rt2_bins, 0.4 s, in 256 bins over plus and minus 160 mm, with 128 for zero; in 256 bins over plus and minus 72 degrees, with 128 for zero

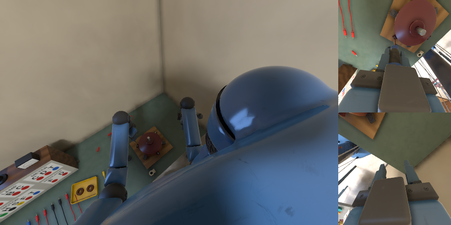R 351 -379 200, 0 0 -100, 75 -66 0, 52. L 479 -65 209, 1 0 -100, -94 -34 -1, 30. Base. Camera 86 -44 951, 44 -35 -83, -62 -78 0

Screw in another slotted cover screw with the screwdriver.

0 128 128 128 128 128 128 113 128 129 134 128 128 167 200 128 128 128
